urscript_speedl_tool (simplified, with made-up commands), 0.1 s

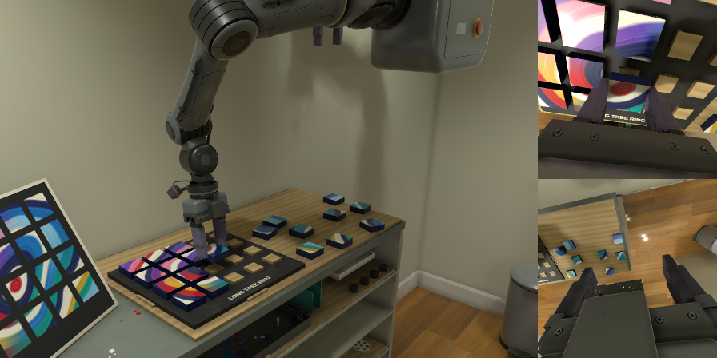R 187 68 1643, 0 100 0, 66 0 75, 94. L -125 501 1041, 13 98 -11, 66 0 75, 49. Base. Camera 577, 0 31 95, 100 -1 0

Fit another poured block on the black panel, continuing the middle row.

right: speedl(in_tool([0.000, 0.000, 0.000, 0.00, 0.00, 0.00]), a=5)
right: rq_move(0)
left: speedl(in_tool([0.000, -0.001, 0.011, 0.00, 0.00, 0.00]), a=5)
left: rq_move(146)
set_base([0.000, 0.000, 0.00])
